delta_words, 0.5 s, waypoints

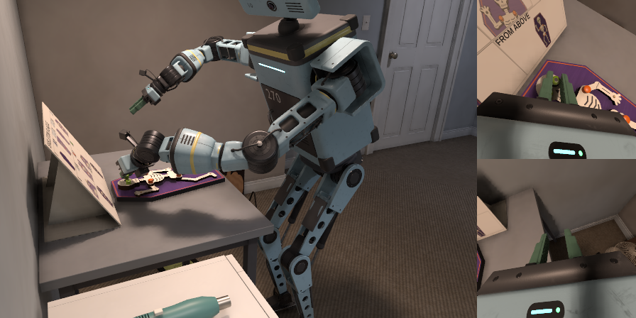R -425 448 1577, -74 63 -24, -30 1 95, 31. L -350 539 1155, -54 65 53, 70 -1 71, 15. Base. Camera 598, 1 39 92, 100 -2 0

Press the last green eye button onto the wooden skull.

R right 0 tipaway 0 L down 2 tipaway 0 close 15 B500500500
